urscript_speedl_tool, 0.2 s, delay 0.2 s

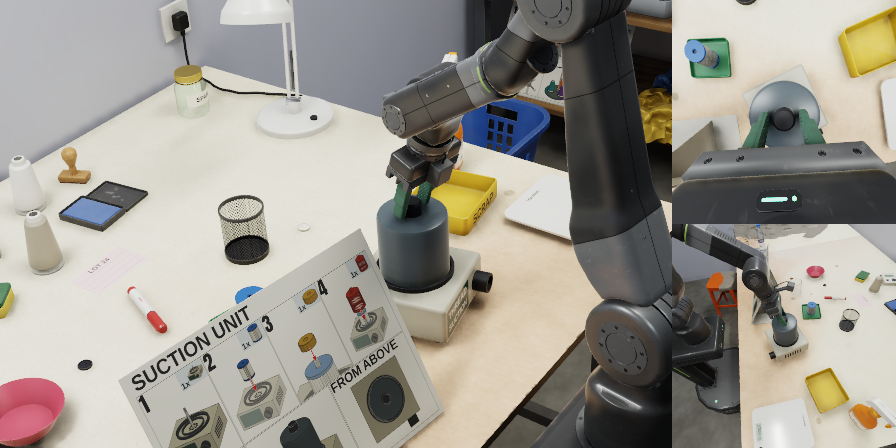R 42 951 1468, -22 95 23, 73 0 69, 43. Camera 1157, -4 56 83, 100 8 0

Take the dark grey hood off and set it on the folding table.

speedl(in_tool([0.010, 0.000, -0.027, 0.00, 0.00, 0.00]), a=5)
rq_move(254)
